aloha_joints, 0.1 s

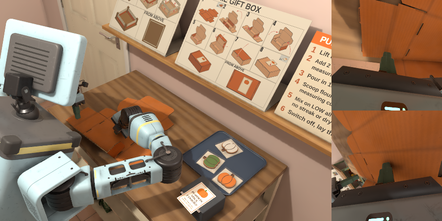R joints 118 34 -92 109 96 -53 73, 475 -1 877, 1 58 -81, 0 -81 -58, 0. L joints 118 56 -80 124 102 -89 68, 402 199 903, -12 -18 -98, 0 -98 18, 0. Torso joints 345. Base. Camera -115 -842 1815, 57 52 -63, 67 -74 0
[2.060, 0.970, -1.404, 2.167, 1.787, -1.559, 1.191, 0.00, 2.067, 0.588, -1.601, 1.907, 1.674, -0.926, 1.271, 0.00, 0.345, 0.000, 0.000, 0.000]

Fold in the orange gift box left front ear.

[2.089, 1.029, -1.446, 2.298, 1.857, -1.622, 1.268, 0.00, 2.038, 0.578, -1.617, 1.886, 1.657, -0.910, 1.254, 0.00, 0.345, 0.000, 0.000, 0.000]
